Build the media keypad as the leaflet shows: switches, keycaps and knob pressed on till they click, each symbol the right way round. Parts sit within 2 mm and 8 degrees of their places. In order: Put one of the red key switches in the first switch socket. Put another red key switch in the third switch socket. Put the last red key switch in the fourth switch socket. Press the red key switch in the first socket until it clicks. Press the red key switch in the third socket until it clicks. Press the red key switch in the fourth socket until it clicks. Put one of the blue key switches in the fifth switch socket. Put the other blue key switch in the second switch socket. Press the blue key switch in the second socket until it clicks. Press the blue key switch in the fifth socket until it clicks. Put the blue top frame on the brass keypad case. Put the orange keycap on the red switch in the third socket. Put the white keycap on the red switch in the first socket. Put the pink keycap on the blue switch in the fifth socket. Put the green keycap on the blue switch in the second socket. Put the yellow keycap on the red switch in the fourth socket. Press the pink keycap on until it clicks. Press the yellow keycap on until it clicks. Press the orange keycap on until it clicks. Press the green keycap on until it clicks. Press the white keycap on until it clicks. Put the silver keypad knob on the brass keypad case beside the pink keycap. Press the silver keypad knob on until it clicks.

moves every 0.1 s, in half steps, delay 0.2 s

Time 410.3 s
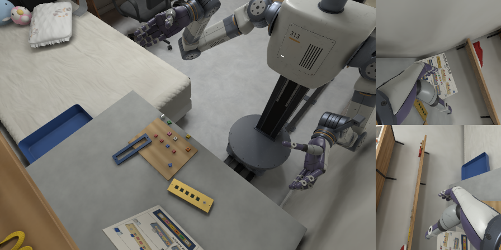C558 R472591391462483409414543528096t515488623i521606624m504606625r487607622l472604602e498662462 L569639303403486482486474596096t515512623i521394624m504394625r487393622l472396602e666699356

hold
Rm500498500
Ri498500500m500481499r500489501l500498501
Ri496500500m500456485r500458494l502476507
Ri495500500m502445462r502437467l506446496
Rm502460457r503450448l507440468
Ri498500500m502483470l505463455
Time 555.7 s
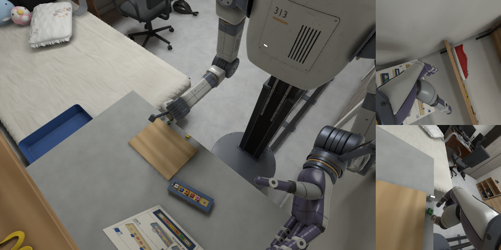C558 R473705388500600500459500591013t515527624i515567625m507544574r490540566l478539560e537659428 L533595263403486482486474595096t515512623i521394624m504394625r487393622l472396602e630655316

R489528495
R495532496
R500528500
R500516500
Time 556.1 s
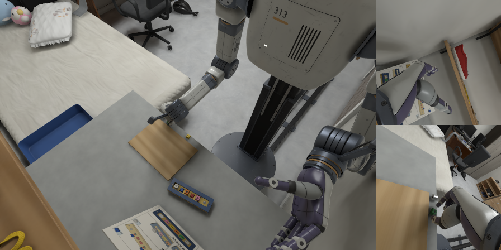C558 R471708388500600500459500591013t515527624i515567625m507544574r490540566l478539560e536660427 L533595263403486482486474595096t515512623i521394624m504394625r487393622l472396602e630655316

hold
R500504500500498500500t500501500
hold
Rt500505499i501495499m500500499r500500499l501500499
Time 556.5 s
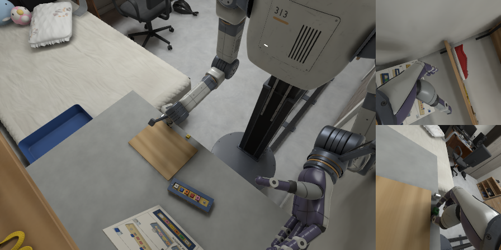C558 R471711388500600500459500591013t515527624i515567625m507544574r490540566l478539560e537660427 L533595263403486482486474595096t515512623i521394624m504394625r487393622l472396602e630655316

Rt500509498i501492498m500500497r500500497l501500497
Ri501491498
R499498502i501495499m500500497r500500497l501500497
R499496502t501509498i501493498m500500497r500500497l501500498
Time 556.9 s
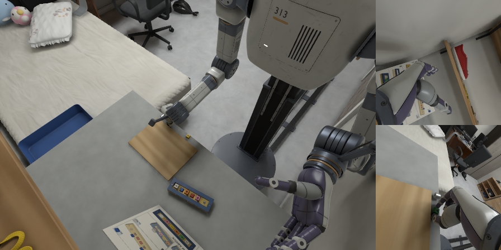C558 R471711387500600500459500591006t515532623i516561624m507544572r490540564l479539558e537660427 L533595263403486482486474595096t515512623i521394624m504394625r487393622l472396602e630655316

Rt501510497i501492497m500500497l501500498
R500498500t501510497i501491497m500500497r500500497l500500498
Rm500500497l500500498
Rm500500497r500501497l500500498
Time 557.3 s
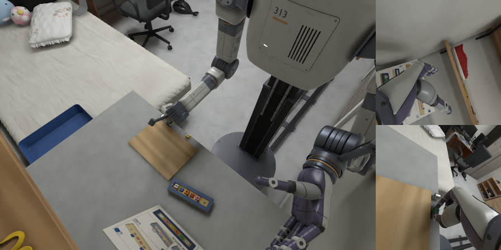C558 R471711388500600500459500591003t515534623i516560624m507544568r490540561l479539555e537660427 L533595263403486482486474595096t515512623i521394624m504394625r487393622l472396602e630655316

Ri502491497m500500497l500501498
Rm500500497
Rm500501498r499501499l500501499
hold
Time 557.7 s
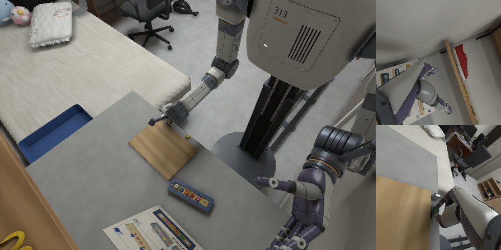C558 R471710388500600500459500591003t515534623i516560624m507544565r490541558l479540552e537660427 L533595263403486482486474595096t515512623i521394624m504394625r487393622l472396602e630655316

hold
Ri501490497r500501499l500501499
hold
hold
R500490500
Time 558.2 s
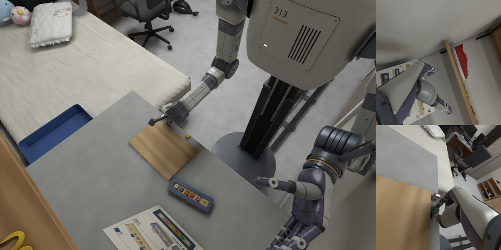C558 R471710388500600500459500591003t515534623i516560624m507545563r490542556l478541551e537660427 L533595263403486482486474595096t515512623i521394624m504394625r487393622l472396602e630655316

R500476500
R500450500
R500430500
R502426494500496500500
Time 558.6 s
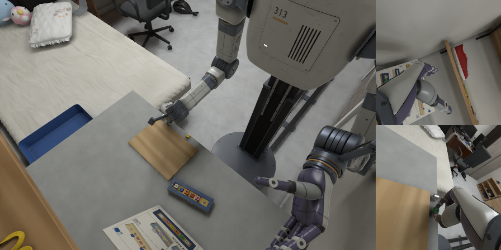C558 R471708388500600500459500591003t515534623i516560624m507545563r490542556l478541551e537660427 L533595263403486482486474595096t515512623i521394624m504394625r487393622l472396602e630655316

R502438486500490500500e502502486
R506464471500478500500e506502487
R510484459500470500500
R513496450502462501500
